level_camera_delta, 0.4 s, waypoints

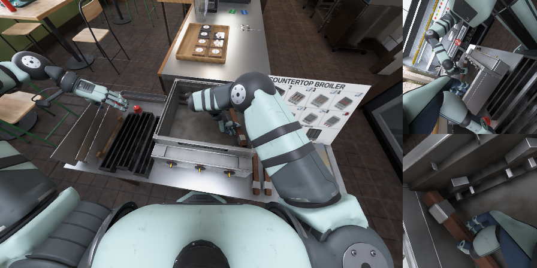R 171 543 336, 95 31 1, -29 92 -25, 18, tips 13 22 104, 21 52 105, 4 52 106, -11 53 102. L -333 390 334, 11 98 16, -98 9 16, 81, tips 13 10 103, 18 -89 104, 3 -89 105, -11 -90 102. Base. Head 0 60. Camera 1387, 0 87 49, 100 0 0

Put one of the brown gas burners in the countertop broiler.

R483481505503504519484t504539481i495478489m500487494r500494498 L500500500500500500500 B500500500
